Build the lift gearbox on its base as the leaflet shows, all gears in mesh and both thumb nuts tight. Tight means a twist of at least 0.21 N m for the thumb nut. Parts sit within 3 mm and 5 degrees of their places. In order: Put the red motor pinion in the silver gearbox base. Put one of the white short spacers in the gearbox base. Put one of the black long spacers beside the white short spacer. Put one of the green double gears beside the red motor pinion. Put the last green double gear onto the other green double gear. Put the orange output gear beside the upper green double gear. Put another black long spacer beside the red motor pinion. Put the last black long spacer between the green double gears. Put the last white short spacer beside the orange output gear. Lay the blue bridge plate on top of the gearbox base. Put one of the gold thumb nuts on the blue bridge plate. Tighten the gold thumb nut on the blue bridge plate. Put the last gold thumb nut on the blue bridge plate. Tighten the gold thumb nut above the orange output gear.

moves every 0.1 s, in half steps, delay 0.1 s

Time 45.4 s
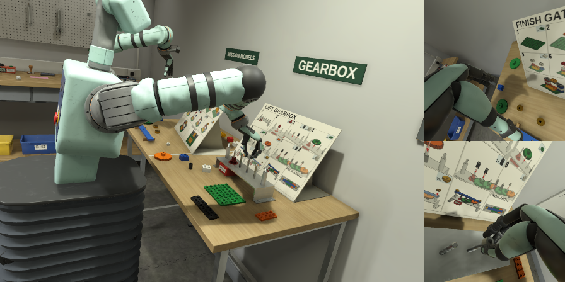C517 R549585496500600500598500478008t512528605i521548606m505550605e527514430 L451533611500600500487500401081t513510603i518411604m503410605e376512586

R499506498
R500508496
R498510496e504518500
R499510498
R499508498
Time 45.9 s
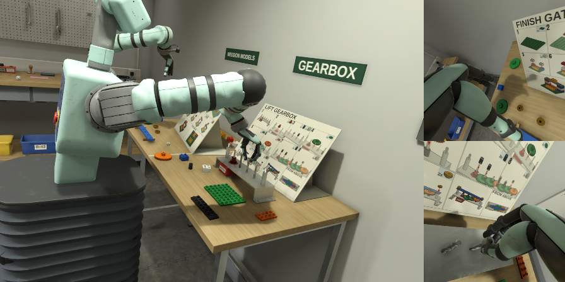C517 R549587496500600500598500478008t512528605i521548606m505550605e527517430 L451533611500600500487500401081t513510603i518411604m503410605e376512586

R499508498
R499506498
R499508498
R499508498
R499508498
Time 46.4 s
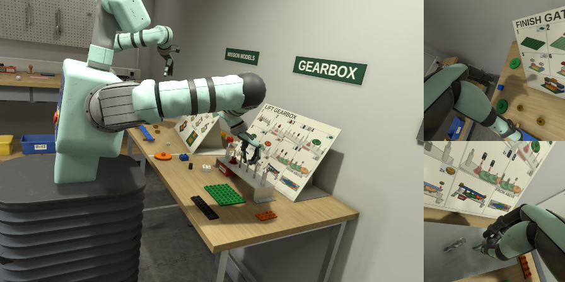C517 R549590496500600500598500478008t512528605i521548606m505550605e528519431 L451533611500600500487500401081t513510603i518411604m503410605e376512586

R499508498
R499508498
R499508498
R499508498
R499508498
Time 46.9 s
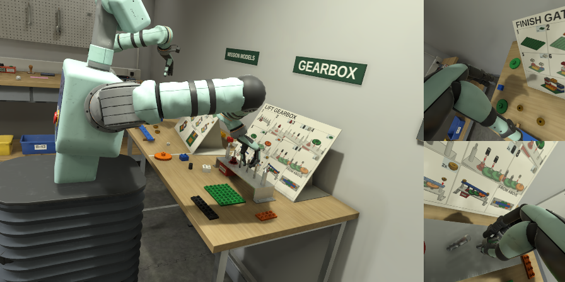C517 R549593496500600500598500478008t512528605i521547606m505550605e528520431 L451533611500600500487500401081t513510603i518411604m503410605e376512586

R498508496
R498508496
R499508498
R499508498
R498508496
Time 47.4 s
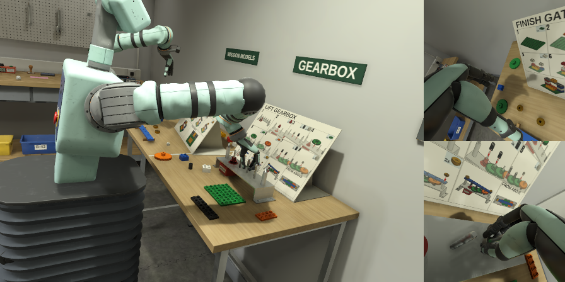C517 R549596496500600500598500478008t512528605i521547606m505550605e528522432 L451533611500600500487500401081t513510603i518411604m503410605e376512586

R499508498i498492497m501495497
R499508498
R499508498
hold
hold
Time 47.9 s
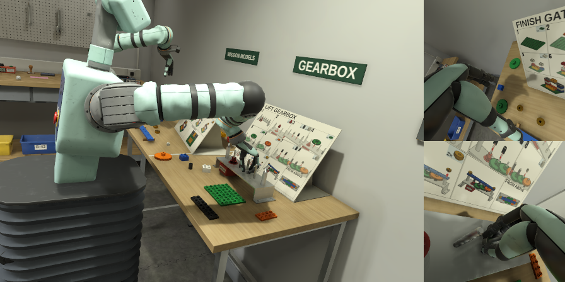C517 R549599496500600500598500478008t511528605i521547606m506550605e528524432 L451533611500600500487500401081t513510603i518411604m503410605e376512586

Rt502513496m499494498
Rt503514495i497492497m499493497
Rt502511497i498494498m499495498
Rt501504499i499498499m500498499
Rt500499500i501500500m501501500
Rt500498500i500501500m501501500
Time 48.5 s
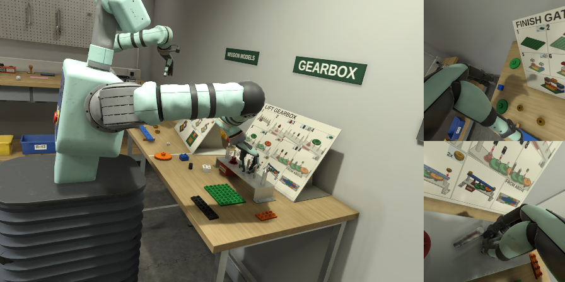C517 R549599496500600500598500478009t511528605i521547606m505551605e528524432 L451533611500600500487500401081t513510603i518411604m503410605e376512586

R498498496t500498500i500502500m501502500
R499486498t501497500i500503500m500503500
R499472498t501495500i500508500m500506500
R498454496t501491500i499514499m500511500
R498440496t501487500i499517500m500515500
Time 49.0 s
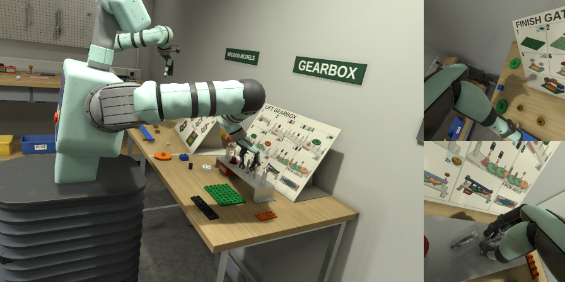C517 R549595496500600500598500478018t512523605i521552606m506556605e528522432 L451533612500600500487500401081t513510603i518411604m503410605e376512586

R498426496t501488500i499514500m499513500
R493420499500502500500m499506500
R472436506498512501500
R448460516498524501500
R433488522500532500500
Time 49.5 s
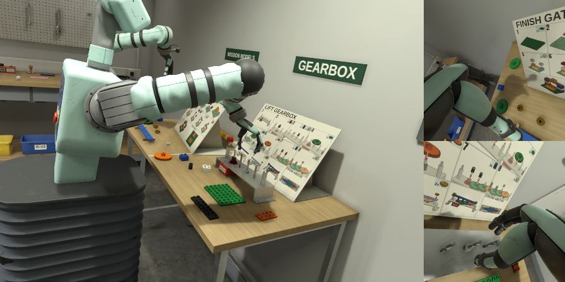C517 R544578497500600500596500472046t513510605i520568606m505569605e525511431 L451533611500600500487500401081t513510603i518411604m503410605e376512586

R428512525500534500500
R425522524501534502500
R424524522501534502500e480524562
R426524521498534501500e479532563
R427522523498534501500
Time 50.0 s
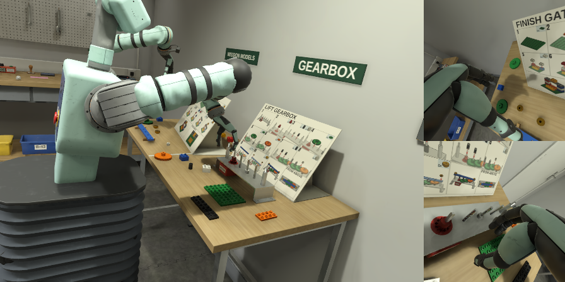C517 R524582504500600500582500442046t513510605i520569606m505568605e520512448 L451533611500600500487500401081t513510603i518411604m503410605e376512586

R425522524500534500500
R424522522501532502500
R426522521501532502500
R429526522500532500500
R439534520500528500500
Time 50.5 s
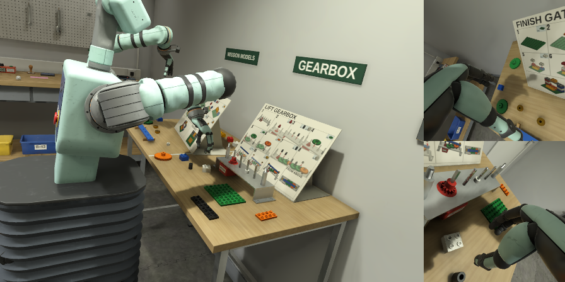C517 R504589512500600500559500419046t513510605i520569606m505568605e512520464 L451533611500600500488500401081t513510603i518411604m503410605e376512586

R451542514501522502500
R470540507503514501500
R487532500
R496516497
R498502496500500500500
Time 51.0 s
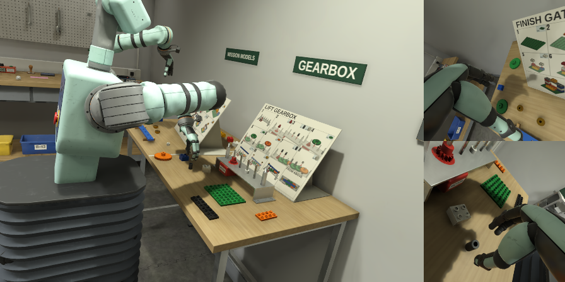C517 R494600515500600500547500412046t513510605i520569606m505568605e506531472 L451533611500600500487500401081t513510603i518411604m503410605e377512586

hold
hold
R504504498t500503500i500497500m500497500
R507510497t500505500i500495500m500495500
R507518497m500495500
R505526497t500505500i500494500m500495500
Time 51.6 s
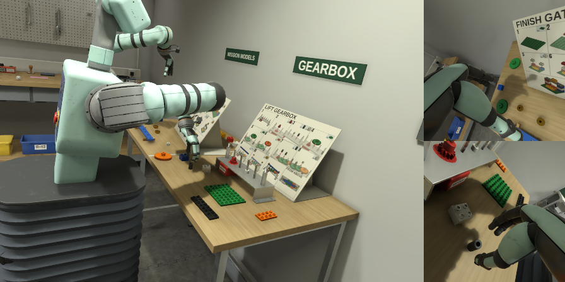C517 R495601515500600500547500412042t513512605i520566606m505566605e506532472 L451533611500600500487500401081t513510603i518411604m503410605e376512586

R501528497t500505500i500493500m500495500
R499526498502500499500t500505500i500493500m500495500e498530501
R498520496t500505500i500493500m500495500
R498512496t500506500i500493500m500495500
Rt500506500i500493500m500495500
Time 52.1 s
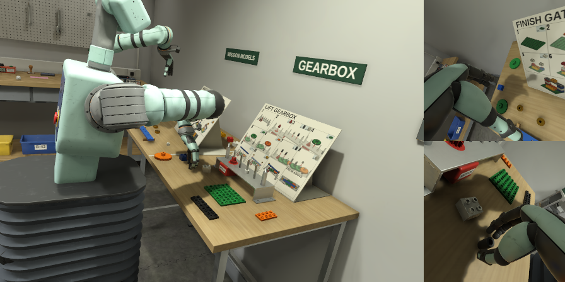C517 R496609515500600500547500412027t513519605i520557606m505559605e506538472 L451533611500600500487500401081t513510603i518411604m503410605e376512586

R501500497500502500500t500506500i500493500m500495500
Rt500506500i500493500m500495500
Rt500506500i500493500m500495500
R498496496t500506499i500492499m500495500
Rt500501499i499498499m500495500
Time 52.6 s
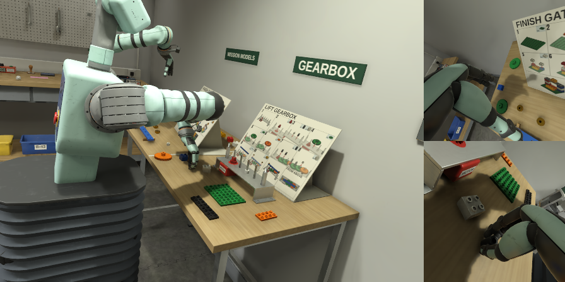C517 R496610515500600500546500411011t513526605i521548607m505551606e506539472 L451533611500600500487500401081t513510603i518411604m503410605e376512586

Rt500507498i499495498m500498499
Rt501513496i498494497m500496497
Rt502518494i498492497m500495496
R499496498500498500500i498492497m500493496
R499486498
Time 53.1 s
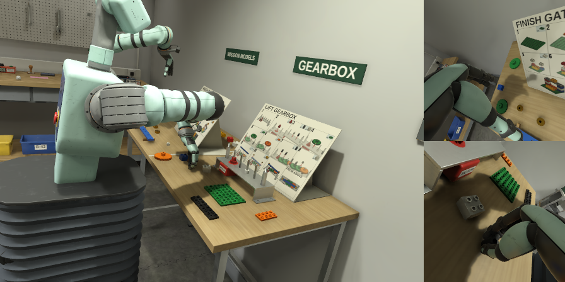C517 R496610515500600500546500411007t512528605i521545606m505550605e506539472 L451533611500600500487500401081t513510603i518411604m503410605e376512586

R498472496
R498454496
R498442496
R498446496
R499458498
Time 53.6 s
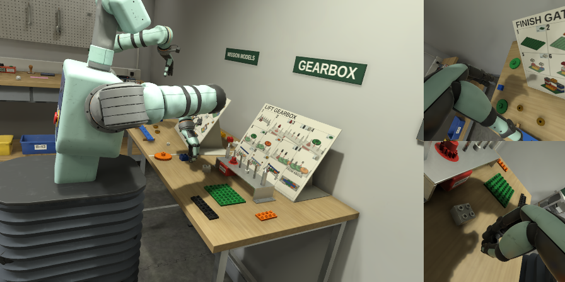C517 R496601515500600500547500412007t512529604i521545606m506551605e507532471 L451533611500600500487500401081t513510603i518411604m503410605e376512586

R499476498
hold
hold
hold
R506478493500498500500
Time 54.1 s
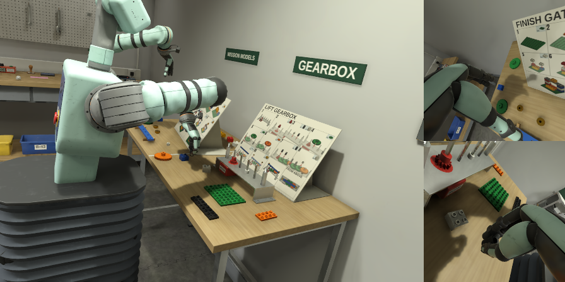C517 R496596515500600500547500412007t512529604i521545606m506551605e506528471 L451533611500600500487500401081t513510603i518411604m503410605e376512586

R513458490500494500500
R531454481500486500500
R553456471500478500500t503514495m499492496e529466462
R566466463500472500500e536470450
R575474458500468500500
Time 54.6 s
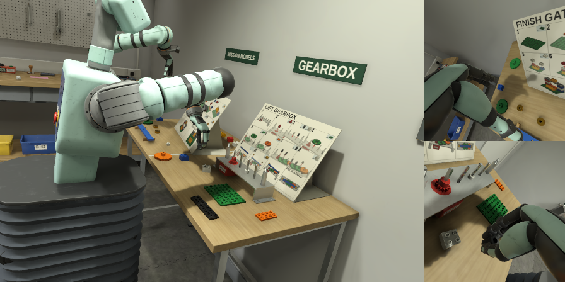C517 R505586511500600500558500419007t513529604i521545606m505551605e511520465 L451533611500600500487500401081t513510603i518411604m503410605e376512586

R577476457499468498500
R575476458499468498500
R576476460500466500500
R576476460500466500500
R577476457499468498500
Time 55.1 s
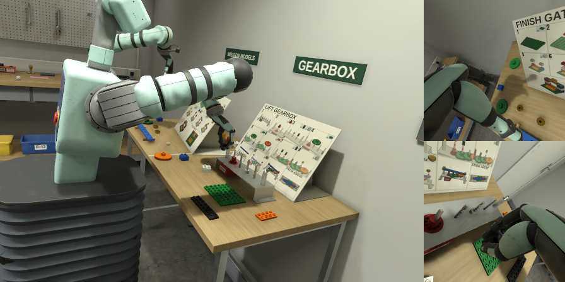C517 R527580500500600500581500441006t514529604i521545606m505550605e520511447 L451533611500600500487500401081t513510603i518411604m503410605e376512586

R577476457501468497500
R577476457500468500500
R575480458500468500500e517506428
R566494463501472497500
R554508468501476497500
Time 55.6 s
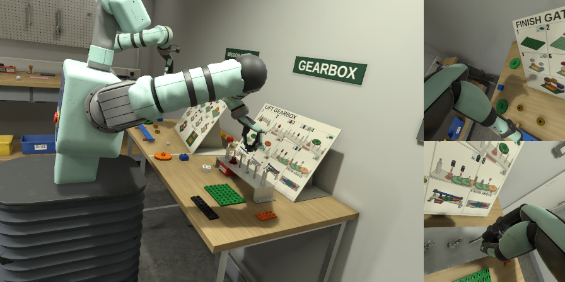C517 R548575489500600500595500469006t514529604i521545606m505550605e525508426 L451533611500600500487500401081t513510603i518411604m503410605e376512586

R533520480500484500500t500514496m500492497
R514526491
R503516496
hold
hold
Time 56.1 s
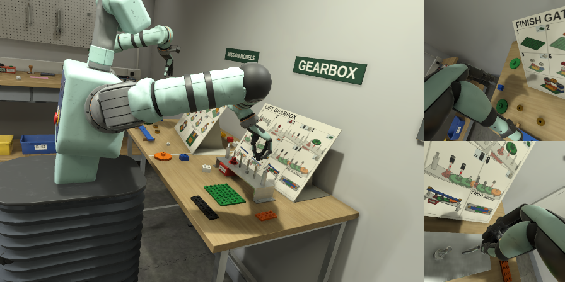C517 R555580485500600500598500478006t513529605i521544605m505551605e527512419 L451533611500600500487500401081t513510603i518411604m503410605e376512586

hold
hold
R499500498
R498504501
R497506499
R499506498
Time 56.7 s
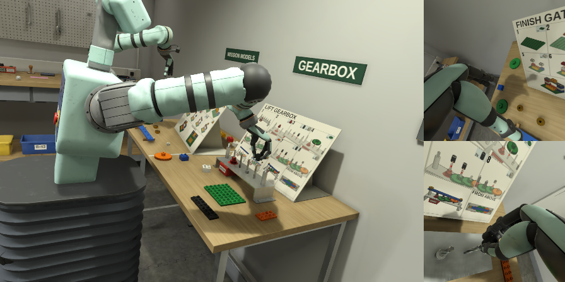C517 R554581486500600500598500478006t513529605i521544605m505551605e528513419 L451533611500600500487500401081t513510603i518411604m503410605e376512586

R498508496
R498508496
R499508498
R499508498
R499508498
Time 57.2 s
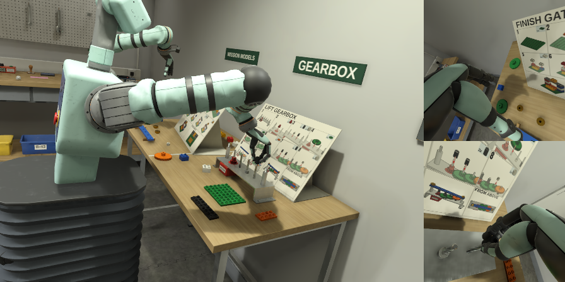C517 R554584486500600500598500478006t513529605i521544605m505551605e528514420 L451533611500600500487500401081t513510603i518411604m503410605e376512586

R498508496
R500508496
R501508497
R499508498
R498508496
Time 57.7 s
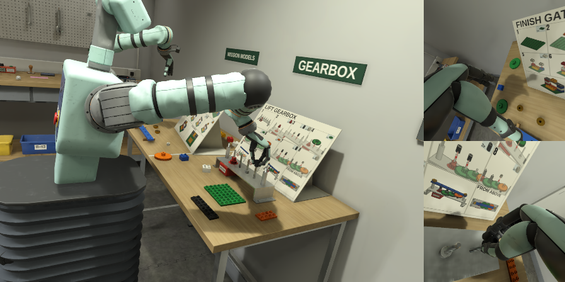C517 R555587486500600500598500478006t513529605i521544605m505551605e528516420 L451533611500600500487500401081t513510603i518411604m503410605e376512586

R498508496
R499506498
R499506498
R499508498
R499508498
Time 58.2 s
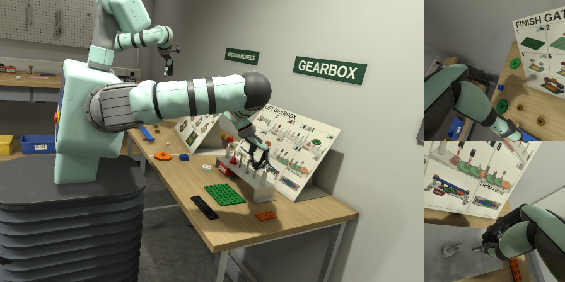C517 R554589486500600500598500478006t512529605i521544605m505551605e529517421 L451533611500600500487500401081t513510603i518411604m503410605e376512586

R499508498t502514495i498494498m500491495
R499508498
R499508498
R499508498
R498508496
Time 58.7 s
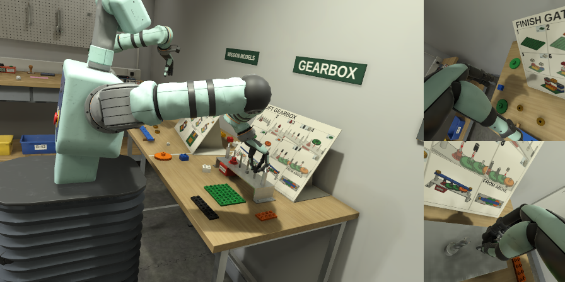C517 R555592486500600500598500478006t512529605i521544606m505551605e529519421 L451533611500600500487500401081t513510603i518411604m503410605e376512586

R498508496
R499508498
R499508498
R499508498
R499506498
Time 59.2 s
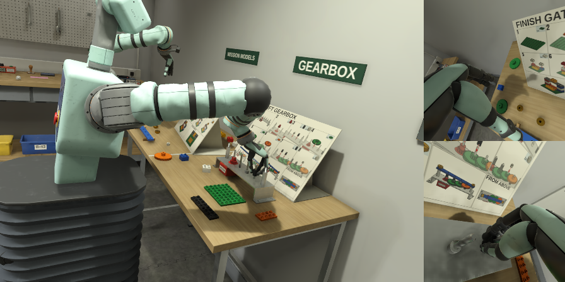C517 R554596486500600500598500478006t513529605i521544606m505551605e530521422 L451533611500600500487500401081t513510603i518411604m503410605e376512586

R499506498
R499508498
R499508498
hold
hold
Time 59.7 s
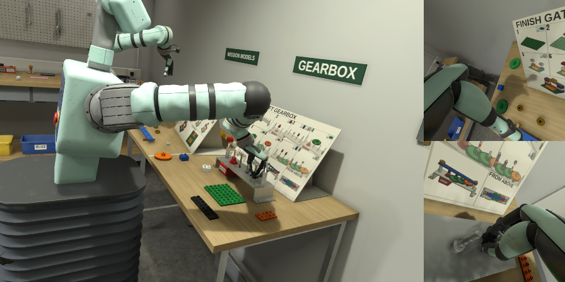C517 R555598486500600500598500478006t513529605i521544606m505551605e530523422 L451533611500600500487500401081t513510603i518411604m503410605e376512586

hold
hold
Li501500500
Lm501500500
Li502500500m502500500
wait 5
Rt501507498i499497499m500495498 L494478505500498500500t500495501i500508501m500506500
Rt500499500i500499500m500499500 L486464518500494500500t500489501i500514501m500511500
Ri500501500m500501500 L474484539500486500500t500489501i500514501m500512500
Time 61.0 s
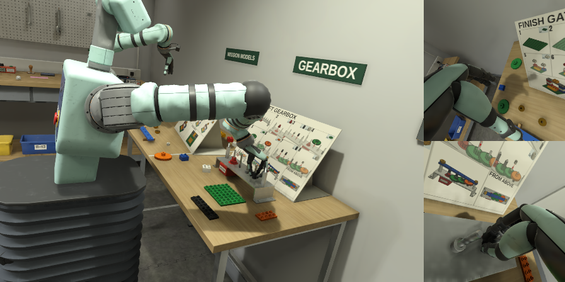C517 R555598486500600500598500478007t513528605i521544606m505551605e530523422 L450530613500600500489500401081t513508604i520415605m505413605e377512586

R499496498t500499500i500502500m500502500 L463514559500478500500t500489500i500504500m500511500
R499484498t500499500i500503500m500502500 L469540572502474499500t500496500i500503500m500505500
R498468496t500498500i500503500m500503500 L484558574503472501500t500499500i500500499m500501500
R498450496t501492500i500514500m500509500 L506566570503474501500t500490500i500507500m500504500
R501436497t501488500i500516500m500514500 L525572563502478499500t500498500i500501500m500501500
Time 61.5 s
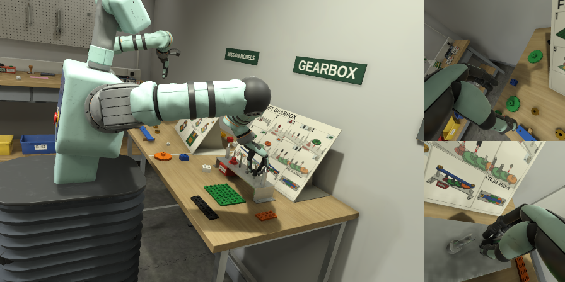C517 R554593486500600500598500478013t512525605i521547606m505554605e529521422 L444540631500600499511499401060t513497605i520426605m505425605e376513586

R500424491500502500500t500485499i499517499m500516500 L528578555502478499500t500491500i500504501m500505500
R497418479500508500500i499513499m500510500 L520582552503480501500t500503500i500498500m500499500
R496436453500520500500t500494500m500504500 L501584550502482499500m500499500
R496462429500530500500t500498500m500499500 L484586547504482498500
R494482417500536500500 L474586543504482498500
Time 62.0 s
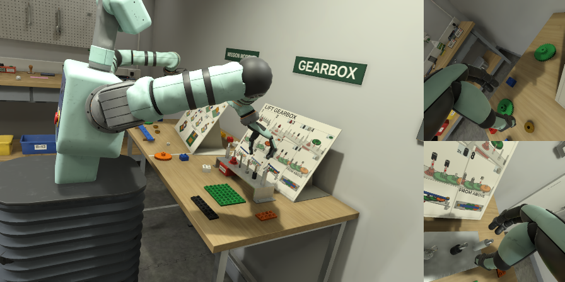C517 R554576479501600501595500468046t512510604i520568605m505570605e526509416 L448563647500600499530499405055t513494605i520427605m505426605e387522592

R495494414498538501500 L464584541502484499500
R498498415498538501500 L456582538502486499500
R496498416498538501500 L446580536503488501500
R495500414498538501500e493506452 L435572530502490499500
R495498414500538500500 L426564521502492499500
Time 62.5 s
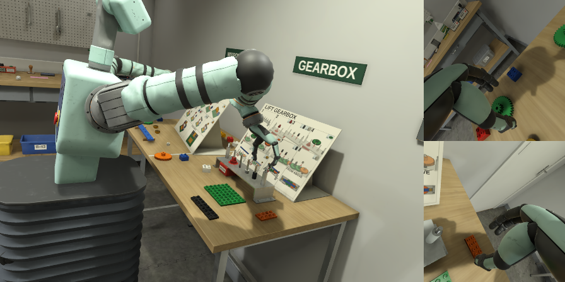C517 R553574456501600501578500437046t513510604i520569605m505568605e524506402 L436586659500600500543500410056t513495605i520426605m505426605e387529593

R495498414498538501500 L426550512
R496498416498538501500 L433538507500498500500
R496500416498540501500 L446526503500498500500
R498500415499538503500 L462514500
R498500415500538500500 L479504499
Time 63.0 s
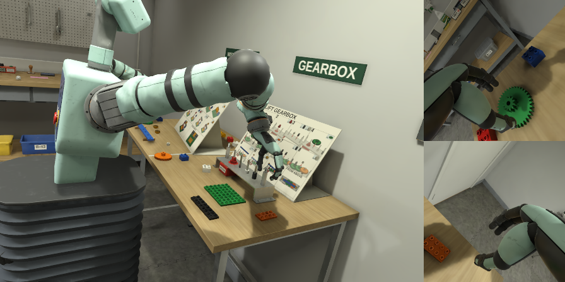C517 R552574434501600501550500414046t513510604i520569605m505568605e520507387 L419599662500600500546500411056t513495605i520426605m505426605e380529591

R495498414500538500500
R495498414498538501500
R496498416498538501500
R496498416498538501500
R498498419498536501500
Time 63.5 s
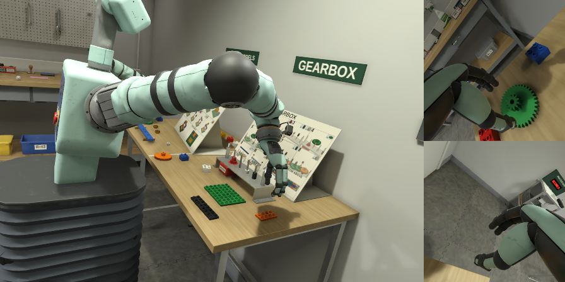C517 R551574411500600501516501401046t513510604i520569605m505568605e512508373 L417599662500600500546500411056t513495605i520426605m505426605e379529591

R497498427498532501500
R496496435500528500500
R497498451499522498500
R497498466497514499500
R497498484498508501500
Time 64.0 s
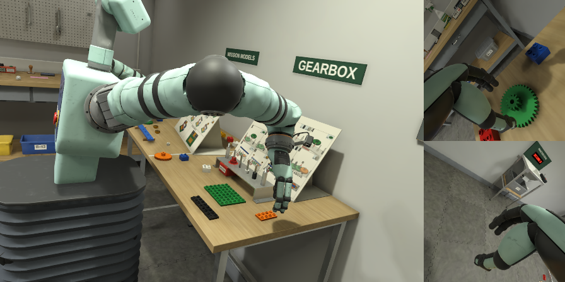C517 R550574394501600501490501401046t513510604i520569605m505568605e505511364 L417599662500600500546500411056t513495605i520426605m505426605e379529591

R497498495
hold
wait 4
R497498499 L497496499
hold
hold
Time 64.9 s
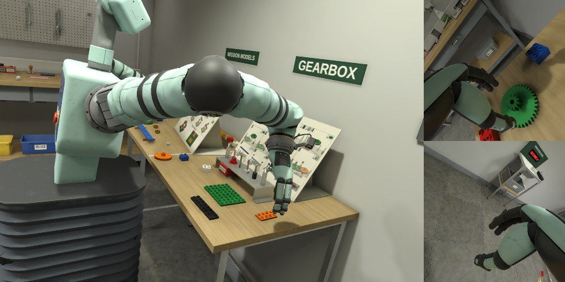C517 R550574392500600500488500401046t513510604i520569605m505568605e505511363 L417599663500600500546500411056t513495605i520426605m505426605e379529591

hold
L501502502t500496500i500505500m500505500
L503508505
L503516505500502500500m500505500
L500520504t500496500i500505500m500505500
L499522503500502500500t500496500i500505500m500505500
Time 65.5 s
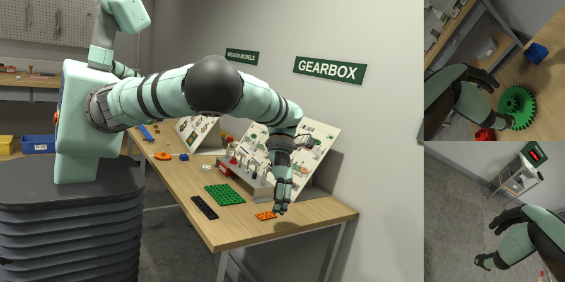C517 R550574392500600500488500401046t513510604i520569605m505568605e505511363 L418602664500600500546500411049t513492605i520431605m505430605e380531592

L500522500t500496500i500505500m500505500
L499516498t500496500i500505500m500505500
L498510496t500496500i500505500m500505500
L499504498t500496500i500505500m500505500
L499500498502502499500t500496500i500505500m500505500
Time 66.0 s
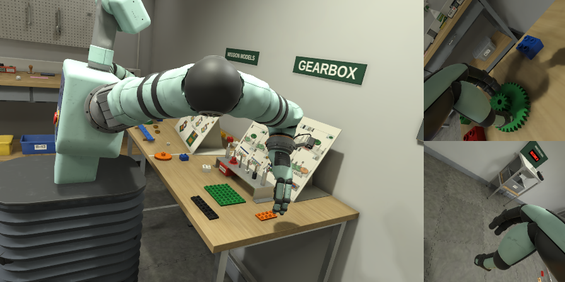C517 R550574392500600500488500401046t513510604i520569605m505568605e505511363 L418608664500600500545500411036t513487605i520438605m505438605e381534592

L499496498t500495500i500505500m500505500
Lt500495500i500505500m500505500
Lt500495500i500505500m500505500
Lt500495500i500505500m500505500
Lt500499500m500501500
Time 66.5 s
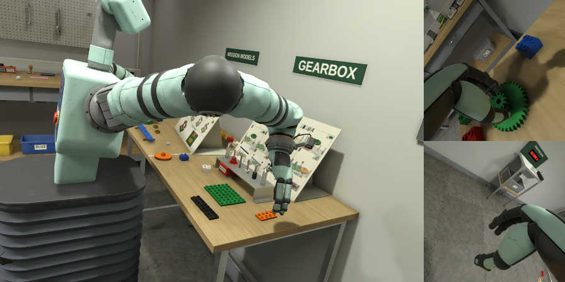C517 R550574392500600500488500401046t513510604i520569605m505568605e505511363 L418608664500600500544500410024t513481605i520445606m505445606e381534592

Lt500494499i500502499m500502499
Lt501488497i499504498m500504498
Lt501486496i499504498m500505497
L499486498500498500500t500490497m500504498
L499474498t500490498i499506499m500506498
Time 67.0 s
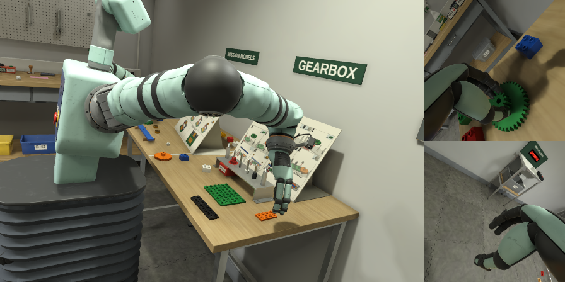C517 R550574392500600500488500401046t513510604i520569605m505568605e505511363 L418608664500600500544500410020t513478605i520446605m505446605e381534592

L496458497
L496448497
L499450498
L499460498
L499478498
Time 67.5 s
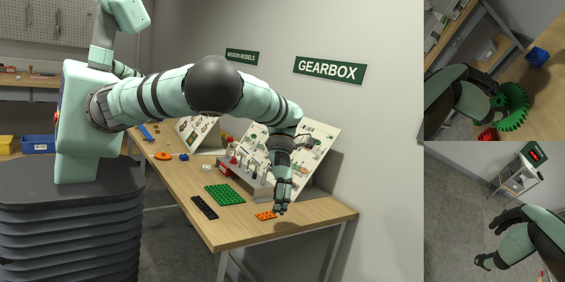C517 R550574392500600500488500401046t513510604i520569605m505568605e505511363 L418598664500600500545500411020t513479605i520447606m505447605e379529591

hold
hold
hold
L507476490500502500500
L517456479498506501500
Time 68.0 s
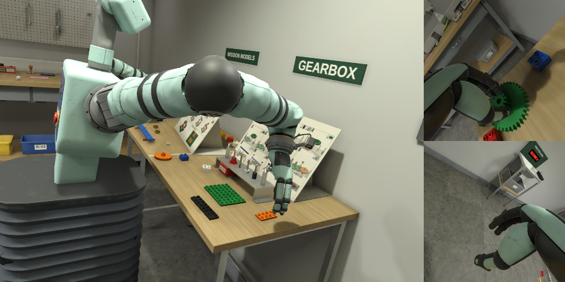C517 R550574393500600500488500401046t513510604i520569605m505568605e505511363 L418595664500600500545500411020t513479605i520447606m505447605e379528591

L534454460500510500500
L551460443500514500500t501489497
L563470431500518500500t501488497i499506498
L570480423499520498500t501486497i499507498m500506498
L570488419497522499500t501485496
